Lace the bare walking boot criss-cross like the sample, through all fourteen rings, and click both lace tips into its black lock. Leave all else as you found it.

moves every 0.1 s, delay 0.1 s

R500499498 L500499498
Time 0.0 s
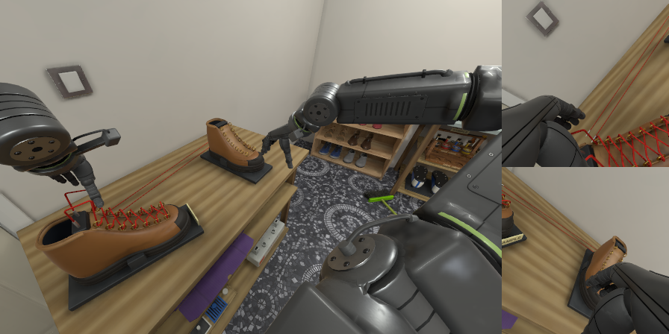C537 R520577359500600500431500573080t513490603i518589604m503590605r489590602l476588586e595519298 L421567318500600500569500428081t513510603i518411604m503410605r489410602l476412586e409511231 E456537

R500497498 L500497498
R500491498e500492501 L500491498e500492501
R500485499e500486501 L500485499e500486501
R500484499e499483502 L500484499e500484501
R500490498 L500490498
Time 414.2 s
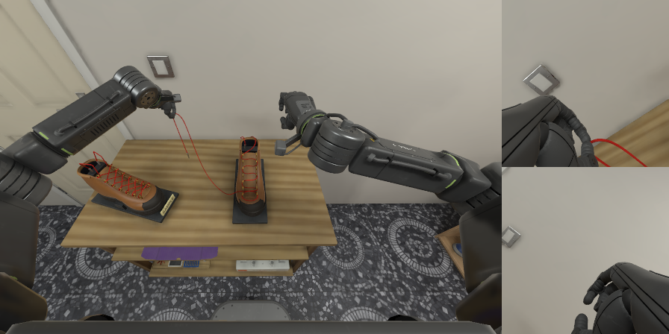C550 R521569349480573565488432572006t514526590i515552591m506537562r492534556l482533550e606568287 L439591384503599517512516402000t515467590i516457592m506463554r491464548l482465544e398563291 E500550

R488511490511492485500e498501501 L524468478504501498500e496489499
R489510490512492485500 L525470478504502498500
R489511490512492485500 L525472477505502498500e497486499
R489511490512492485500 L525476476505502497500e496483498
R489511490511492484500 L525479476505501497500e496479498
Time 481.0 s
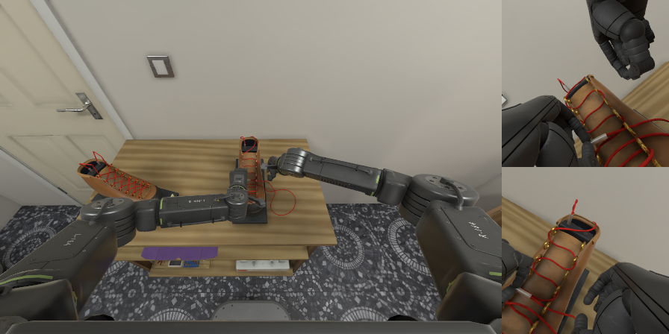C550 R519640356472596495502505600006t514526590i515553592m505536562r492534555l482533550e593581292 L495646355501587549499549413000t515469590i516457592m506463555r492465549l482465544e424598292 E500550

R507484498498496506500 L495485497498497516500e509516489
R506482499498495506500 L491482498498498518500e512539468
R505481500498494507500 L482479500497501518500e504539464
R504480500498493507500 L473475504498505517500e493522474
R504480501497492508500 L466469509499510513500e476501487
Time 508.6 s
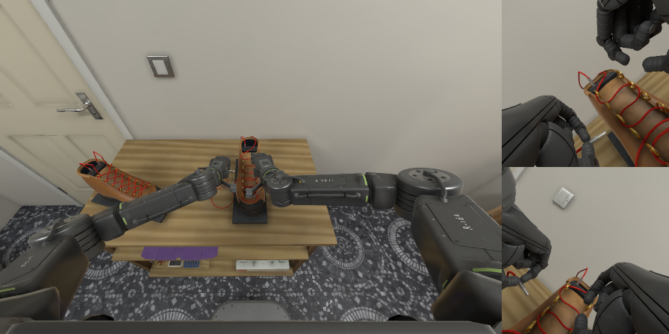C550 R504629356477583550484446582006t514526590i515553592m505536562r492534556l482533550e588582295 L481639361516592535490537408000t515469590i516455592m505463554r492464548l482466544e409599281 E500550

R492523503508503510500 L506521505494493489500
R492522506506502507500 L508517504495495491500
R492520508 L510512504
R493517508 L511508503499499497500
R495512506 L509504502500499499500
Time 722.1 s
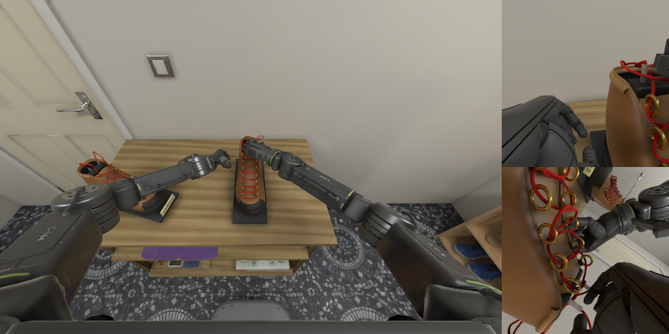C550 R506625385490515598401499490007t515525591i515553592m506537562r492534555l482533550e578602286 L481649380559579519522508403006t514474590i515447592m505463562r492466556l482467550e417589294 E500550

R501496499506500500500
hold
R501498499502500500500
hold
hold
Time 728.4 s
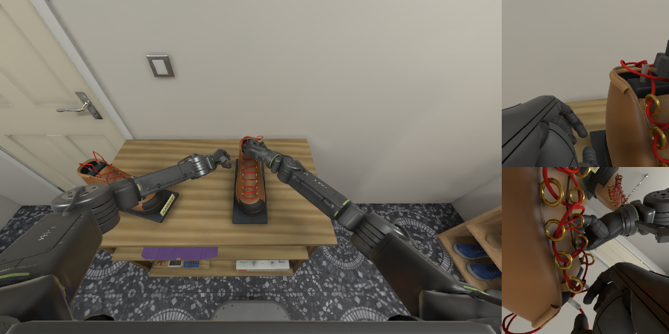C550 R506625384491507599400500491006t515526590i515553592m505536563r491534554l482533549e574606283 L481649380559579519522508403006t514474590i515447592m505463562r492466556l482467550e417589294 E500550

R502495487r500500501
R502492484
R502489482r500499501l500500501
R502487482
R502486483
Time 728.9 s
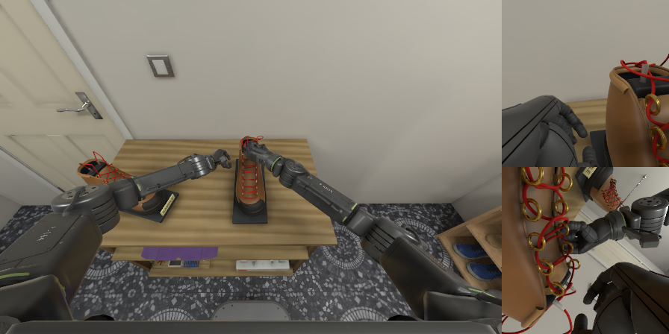C550 R506622378491507599400500491006t515526590i515553592m505536563r491534556l482533550e579607280 L481649380559579519522508403006t514474590i515447592m505463562r492466556l482467550e417589294 E500550

R502488487
R501491490
hold
hold
hold
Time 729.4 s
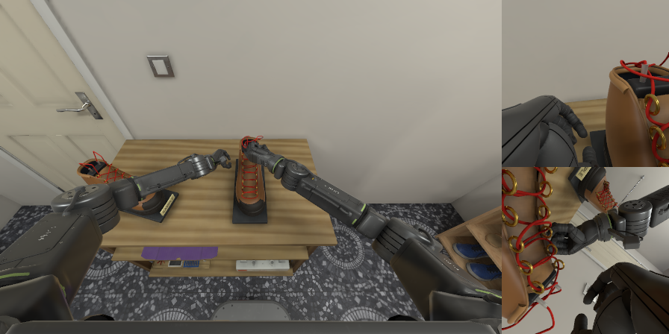C550 R507618374491507599400500491006t515526590i515553592m505536563r491533556l482533550e585605279 L481649380559579519522508403006t514474590i515447592m505463562r492466556l482467550e417589294 E500550

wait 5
R503499498498501503500 L499495498503501502500
R507498497495503506500 L499492496506503506500
R511497496492505509500 L498488494509506509500
R512495495490506511500 L499485493511507512500
R514495495489507513500 L498483493513508514500
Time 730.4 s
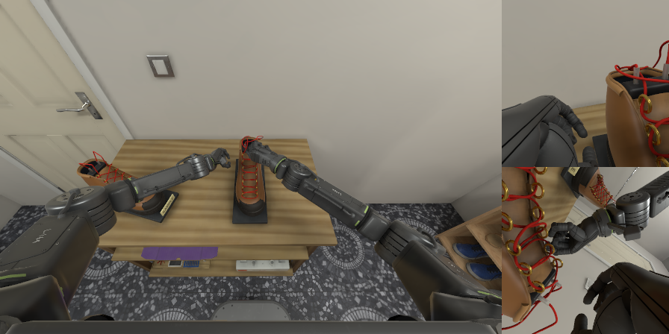C550 R509618373494513599400492495006t515526590i515553592m505536563r491533556l482533550e586605278 L480646380554581523516516403006t514474590i515447592m505463562r492466556l482467550e415589293 E500550

R515495495488508514500 L498483492514509514500
R515496496488508515500 L497483492515509514500
R514497497487508514500 L497483493515509514500
R513499498487507514500 L498483493514509515500
R513500499486506513500 L499485493514509515500
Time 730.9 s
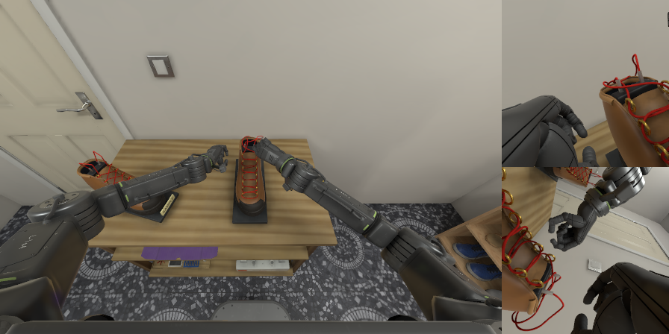C550 R516617372500531595405470510006t515526590i515553592m505536563r491533556l482533550e589607274 L478639377539585535497539408006t514474590i515447592m505463562r492466556l482467550e410589290 E500550

R512504500486505513500 L501486494514509515500e494495498
R511506501485504513500 L502488495514509515500
R509508502484503513500 L504489496514509514500
R509508503484503513500 L505491496514509514500
R509509504484502513500 L506491496515509514500
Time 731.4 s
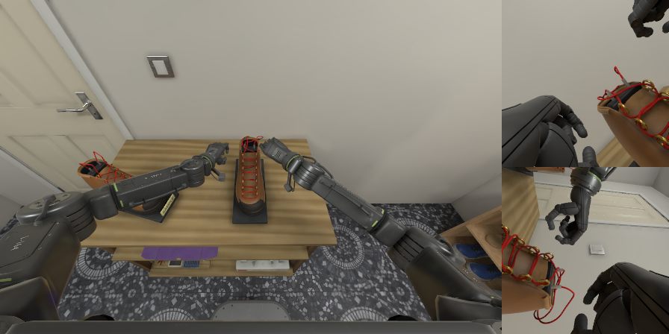C550 R520620372498552585414455525006t515526590i515553592m505536563r491533556l482533550e592605274 L479633376525583550474555421006t514474590i515447592m505463562r492466556l482467550e407588289 E500550

R509509504484502513500 L506491497515509515500
R509509504484502513500 L506491497514509515500
R509509504484503512500 L506491497514509515500
R509510504484503512500 L506492497514509514500
R509509504484502513500 L505492496515509514500e500499501
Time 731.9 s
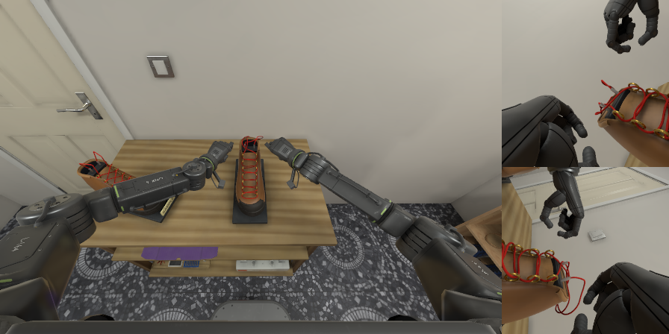C550 R524625374488570570425447540006t515526590i515553592m505536563r491533556l482533550e595599277 L481629375515575565450562440006t514474590i515447592m505463562r492466556l482467550e406588288 E500550

R509510504484502513500 L505492497514509514500e500498501
R509510504484502513500 L505492497514509515500e500498501
R509510504484503512500 L505492497514509515500e501500501
R509510504484503512500 L505492497515509514500
R508510503484503512500 L505492497515509514500
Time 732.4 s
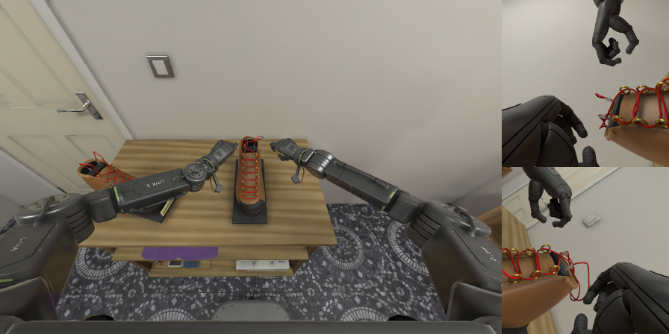C550 R528631375475582552438445556006t515526590i515553592m505536563r491533556l482533550e598591282 L483626375509561579429560462006t514474590i515447592m505463562r492466556l482467550e406588288 E500550

R508510503484504512500 L505492497514509514500
R506509504485506512500 L505492497514509515500
R504509504486508512500 L505492497514509515500
R499509503487510511500 L505492497514509515500e500497502
R496510501487511510500 L505492497514509514500e500496503
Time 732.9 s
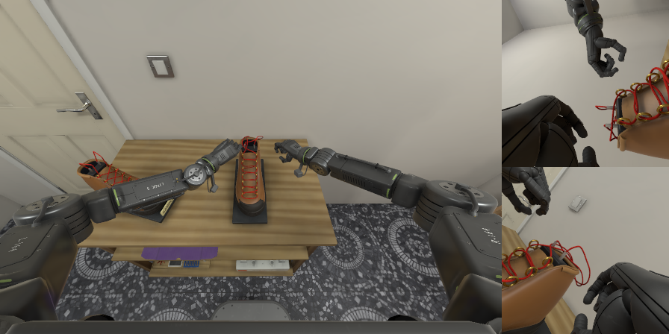C550 R530636377462586535454450573006t515526590i515553592m505536563r491533556l482533550e597582289 L485622374509544589413548485006t514474590i515447592m505463562r492466556l482467550e406588287 E500550

R494510501487512510500 L505493498514509514500
R494510501488513509500 L506494499515509514500
R494510502488514509500 L508496502515509515500
R495510502488514509500 L511499504514509515500
R495510502489515510500 L514503507514509515500
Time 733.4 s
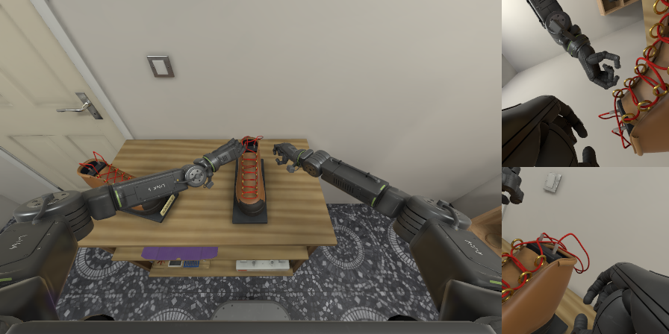C550 R527640378455585526477461589006t515526590i515553592m505536563r491533556l482533550e593592286 L488619375515525596404528507006t514474590i515447592m505463562r492466556l482467550e406587289 E500550

R494510502489515509500 L516506509514509514500
R494510501489515509500 L516506511513508513500
R494510502488514509500 L515506512511507512500
R495510501488514509500 L512506511509505509500
R495509501489513509500 L509506511506504506500
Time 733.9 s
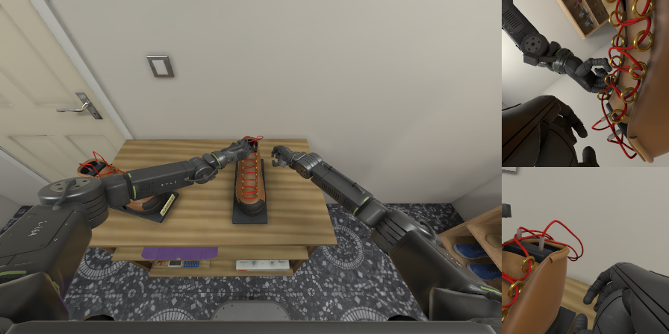C550 R525645380447582522503476597006t515526590i515553592m505536563r491533556l482533550e584602282 L495621380523510597403505523006t514474590i515447592m505463562r492466556l482467550e413584295 E500550

R495508501490512508500 L506504510
R495507501492511507500 L504502508
R496505501494508505500 L502501505
R497503500496506503500 L501501503
R498501499497503502500 L500500501
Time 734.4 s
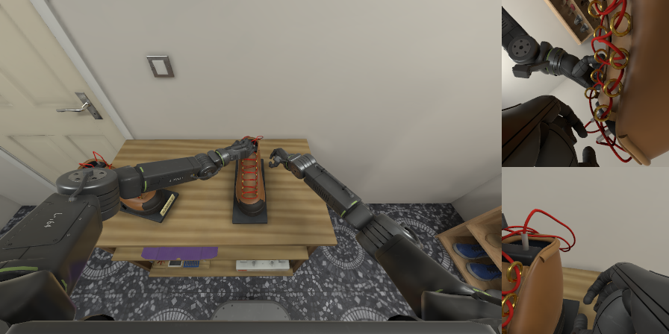C550 R523649381441579520521491597006t515526590i515553592m505536563r491533556l482533550e577606282 L498623384525507597403500525006t514474590i515447592m505463562r492466556l482467550e420582299 E500550

hold
hold
hold
L500500500t500498500i500503500
L500501501t501496500i501505500
Li501505500
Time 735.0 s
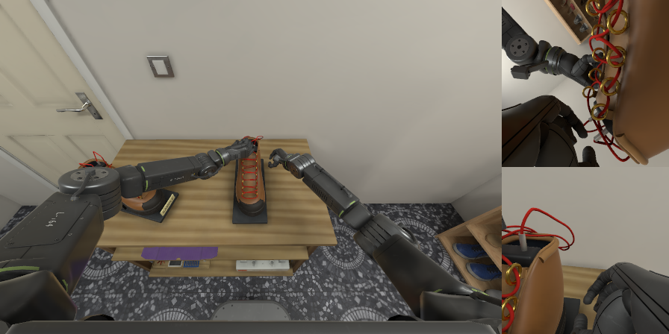C550 R522649381441578519523493597006t515526590i515553592m505536563r491533556l482533550e576606282 L498624385525507597403500525004t514473590i515449592m505463562r492466556l482467550e421582300 E500550

Lt500497500i500505500
Lt500498500i500505499
Lt500497500i501505499
Lt500497500
Lt500496500i500502500
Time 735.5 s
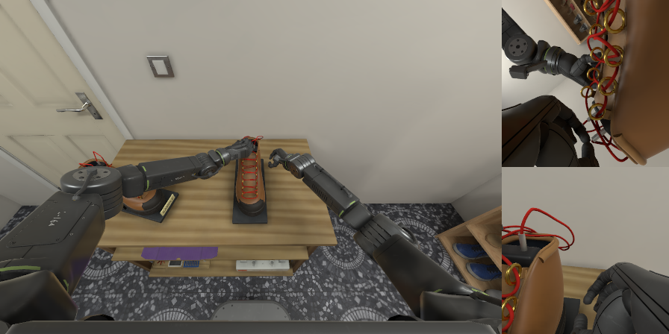C550 R522649381441578519523493597006t515526590i515553592m505536563r491533556l482533550e576606282 L498624385525507597403500525000t515468590i516456591m505463562r492466556l482467550e421582300 E500550

Lt500496500
Lt500500499
Lt501498498i501504498m500501499r500500499l500500499
Lt501496497i501505497m500500497r500500497l501500498
Li501505497m500500497
Lt501494497i501506496m500500497r500500498l501500498
L500501498t502488493i503511492m500500497r500500498l500500498
L500502498t503482488i504516487r500500498l500500498
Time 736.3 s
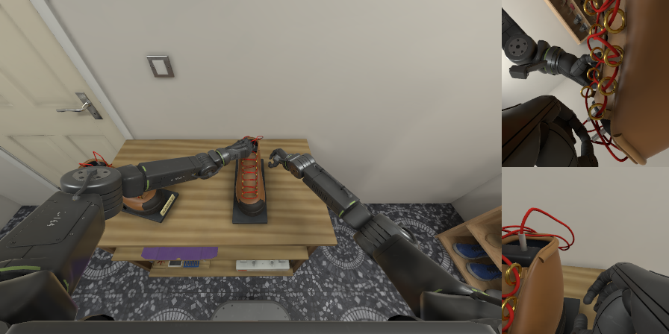C550 R522649381441578519523493597006t515526590i515553592m505536563r491533556l482533550e576606282 L498624385525507597403500525000t515467590i516458591m505463559r492466553l483467548e421582300 E500550

L500503498t503481487i504517486m500500497r500500498l500500498
L500503499r500500498l500500498
L500504499m500500498r500500498
L500504499m500499498r500500498l500499498
L500505498r500499498
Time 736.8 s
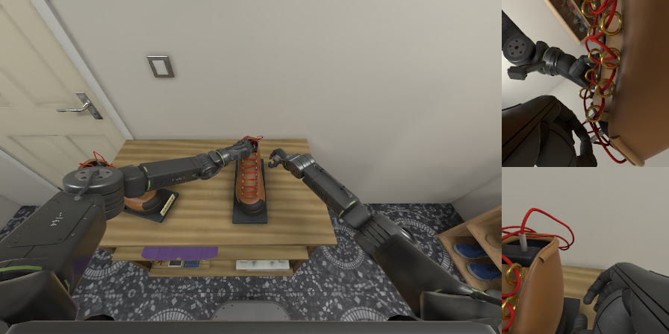C550 R522649381441578519523493597006t515526590i515553592m505536563r491533556l482533550e576606282 L498625386525507597403500525000t514465590i516459591m505463555r492466550l482467545e422582301 E500550

L500505498
L500505498m500500499l500499499
L500506498r500499499
Lt504481487
hold
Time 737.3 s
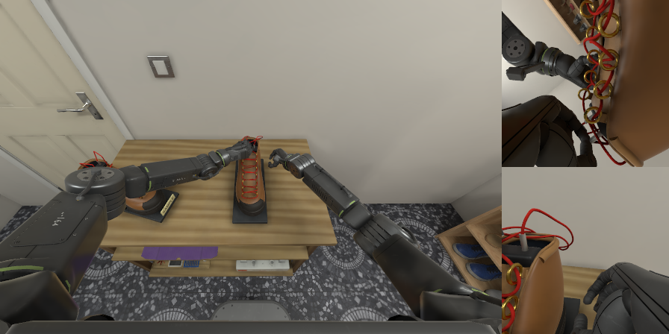C550 R522649381441578519523493597006t515526590i515553592m505536563r491533556l482533550e576606283 L498625386525506597403501525000t514465590i516459591m506462553r492465548l482465543e423583301 E500550

Li504517486r499499499
hold
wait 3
R500500501 L500506499500500501500
hold
hold
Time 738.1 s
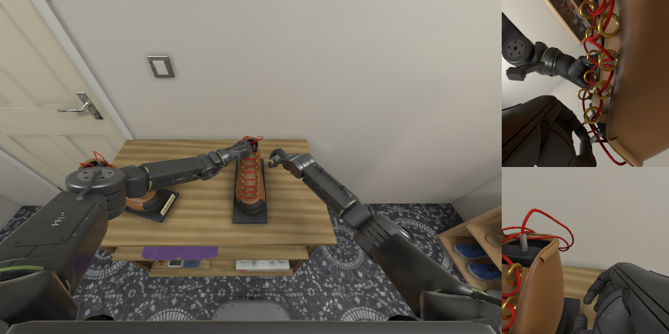C550 R522649381441578519523493597006t515526590i515553592m505536563r491533556l482533550e576606283 L498625386525506597403500525000t514465590i516459591m506462553r491464547l482465543e423583301 E500550

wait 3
L500503498t504484488i504515487m500500501r500500501
L500500498t502493494i501505494m500500503r500500503l500500502
L500498498t501505499i499493499m500501507r500502506l501502504
L500497498t501509501i499489501m500500507r500502507l500501504
L500496498t502511502i498489502
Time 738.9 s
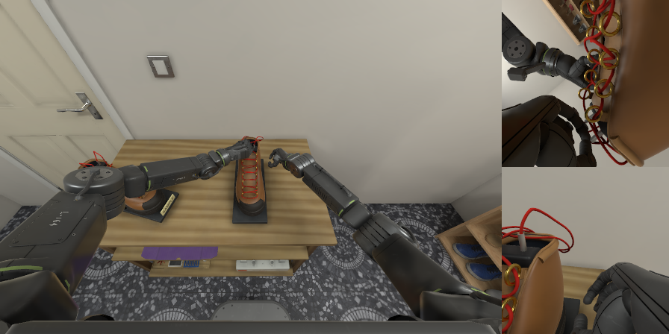C550 R522649381441578519523493597006t515526590i515553592m505536563r491533556l482533550e576606283 L498625386525507597403500525000t513465589i518457590m506463556r491465550l482466545e422582301 E500550

L500494498i498494501m500500504r500501503l500500501
L500495498t500503500l500500501
Lt499500500r500500501
Lt499499500l501500501
L500499499l501500501
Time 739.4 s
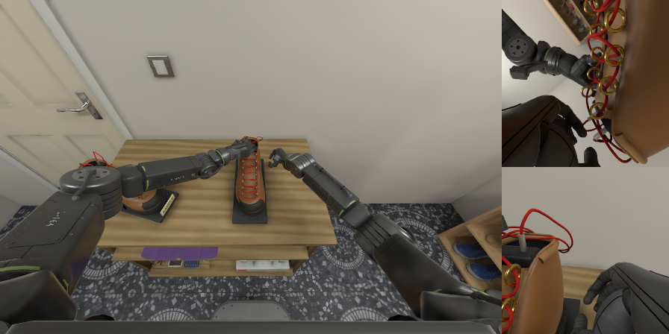C550 R522649381441578519523493597006t515526590i515553592m505536563r491533556l482533550e576606282 L498624385525507597403500525007t515475591i515447591m506463563r491467555l481466548e421582300 E500550

Lt500499500
Ll500500501
hold
L500499498
hold
hold
Ll501501500
R500499498
hold
hold
R500499498
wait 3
L500501498
L500503498
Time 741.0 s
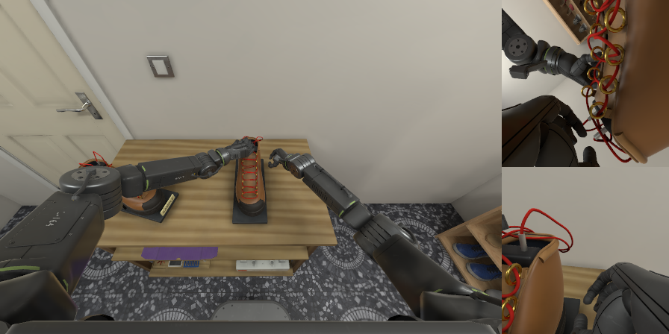C550 R522649381441578519523493597006t515526590i515553592m505536563r491533556l482533550e576606282 L498624385525506597403500525006t514474591i515447591m506463563r491466556l482467550e421582300 E500550

L500506498
L500506498
L500505498
L500504498
hold
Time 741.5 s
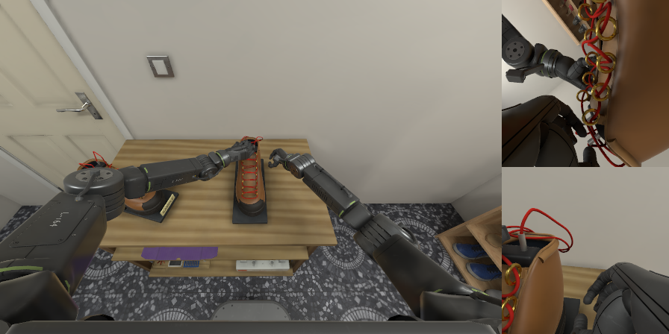C550 R522649381441578519523493597006t515526590i515553592m505536563r491533556l482533550e576606282 L498626385525506597403500525006t514474591i515447591m506463563r491466556l482467550e422583300 E500550

hold
hold
Lt500498500i500502500
Lt500496500i500505501
hold
Lt500497500i501505500
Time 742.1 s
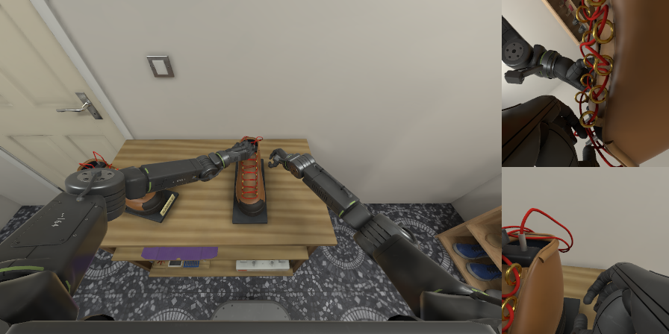C550 R522649381441578519523493597006t515526590i515553592m505536563r491533556l482533550e576606282 L498627385525506597403500525002t514471591i515450592m506463563r491466556l482467550e422583300 E500550

Lt500498500i501506500
Lt500502499i501506499
Lt500501499i500501499
Lt500499499i500501498m500500498r500500498l500500499
Lt500497499i500502498m500500497
Li500502499r500500497l500500498
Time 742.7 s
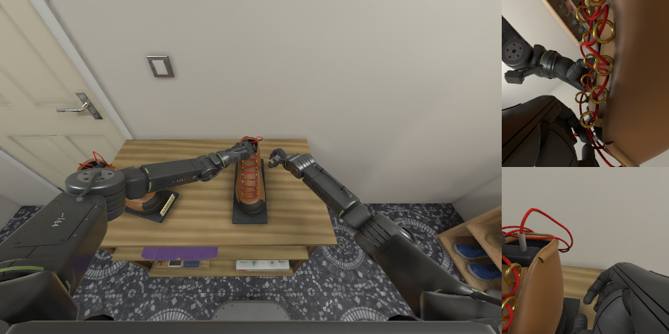C550 R522649381441578519523493597006t515526590i515553592m505536563r491533556l482533550e576606282 L498627385525507597403500525000t514471590i516455591m506463562r491466555l482467549e422583300 E500550

Lm500500498l500499498
Lm500500498r500499498
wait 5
L500498498
hold
L500497499
hold
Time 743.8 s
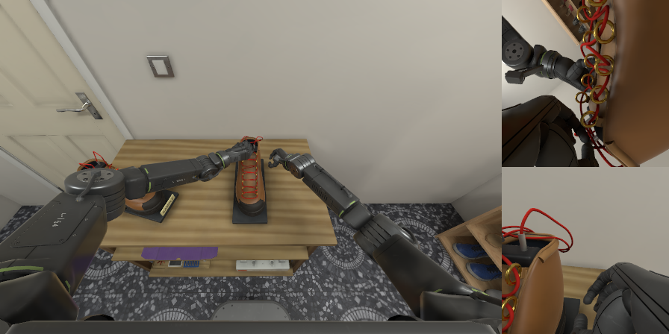C550 R522649381441578519523493597006t515526590i515553592m505536563r491533556l482533550e576606282 L498627385525507597403500525000t514470590i516455591m506463558r491466552l482466547e422583300 E500550

hold
hold
hold
Lt500499500i500501500
Lt500501500i500501500
Li500499500
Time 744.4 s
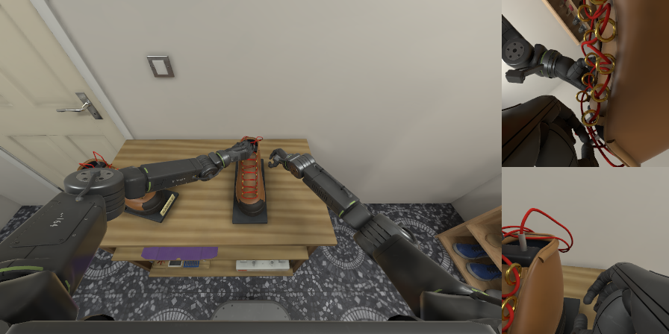C550 R522649381441578519523493597006t515526590i515553592m505536563r491533556l482533550e576606282 L498626385525507597403500525000t514469590i516456591m506463558r491466552l482466547e422583300 E500550

Lt500502500i500498500
Lt500503500i500497500
Lt500503500i499496500
Lt500503500i499494500m500500502r500500501l500500501
Lm500500503r500500502l500501502
Lt500501501m500501503
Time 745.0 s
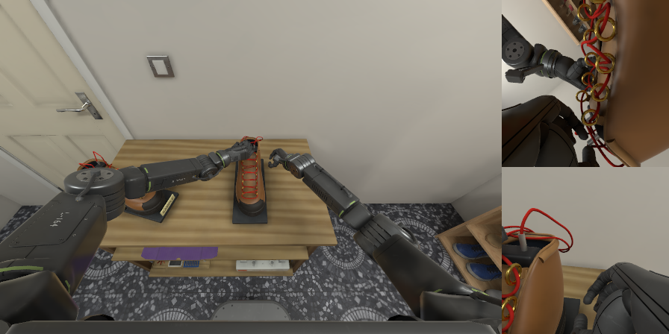C550 R522649381441578519523493597006t515526590i515553592m505536563r491533556l482533550e576606282 L498626385525506597403500525004t514474590i515450591m506463559r492466553l482466547e422583300 E500550

Li500498501m500500502r500500502l501501502
hold
hold
L500499498
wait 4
L500497498
L500494498
L500492497
L500493497
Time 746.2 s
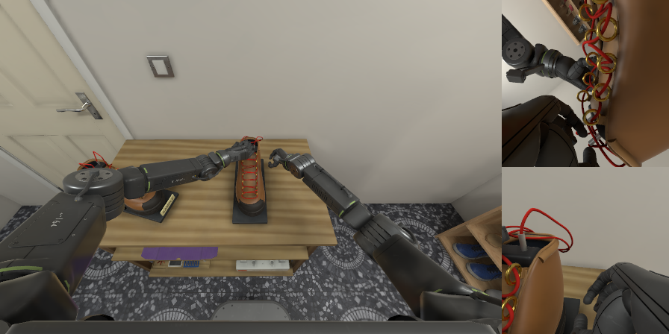C550 R522649381441578519523493597006t515526590i515553592m505536563r491533556l482533550e576606282 L498626385525507597403500525006t514474591i515447592m506463562r492466555l482468550e422583300 E500550

L499494498
L500496498
hold
hold
hold
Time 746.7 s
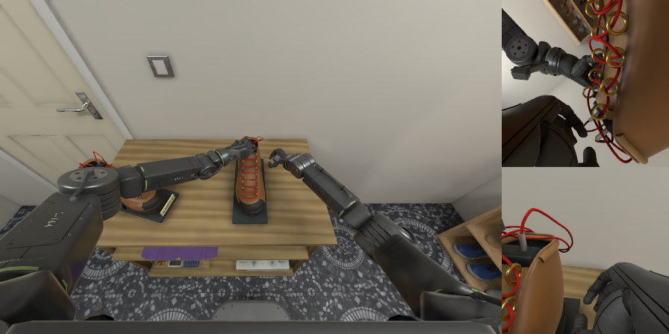C550 R522649381441578519523493597006t515526590i515553592m505536563r491533556l482533550e576606282 L497623384525507597403500525006t514474591i515447592m506463562r492466555l482468550e420582300 E500550

R503496498t500497500i499503500 L498495495t500502500i499498500
R506493498t499492500i498508499 L495491490t500508500i499492499
R509490497t499487501i498513499 L492487486499499498500t499513501i498487499
R509489497t498486502i498514501 L490485484498498497500t498514502i498485501
R509489497501500500500t499490501i499510501 L489486485495497494500t499510501
R509488497 L489487486493495490500t499506500
